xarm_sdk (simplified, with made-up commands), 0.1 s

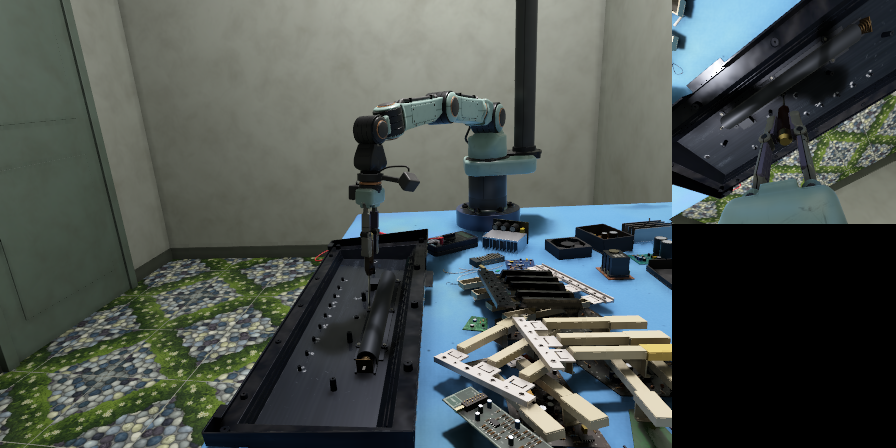R 531 -250 127, 13 -6 -99, 94 -31 14, 14. Camera 1275 -125 391, -93 -23 -28, -21 97 -10
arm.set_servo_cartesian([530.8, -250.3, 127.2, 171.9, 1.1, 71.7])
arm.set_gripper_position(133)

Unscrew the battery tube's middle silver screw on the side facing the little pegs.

arm.set_servo_cartesian([529.5, -248.8, 125.2, 174.4, 5.8, 111.3])
arm.set_gripper_position(0)
